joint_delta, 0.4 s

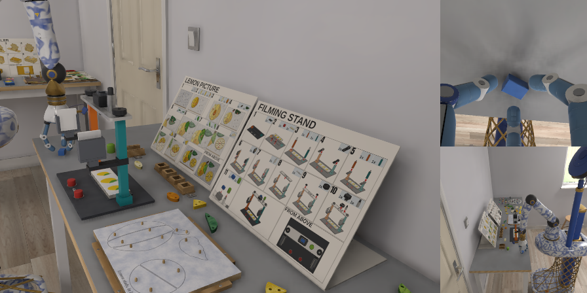R joints -13 36 -6 138 28 8 94, 355 37 32, -1 -1 -100, -40 -92 1, 43, tips 0 -30 147, 26 14 146, -26 15 147. Torso joints 589. Base. Camera 167 -1270 476, 51 79 -33, 85 -53 4

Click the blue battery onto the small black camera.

R520520521497505477491499t500501500i500500499m502499500 B500500500
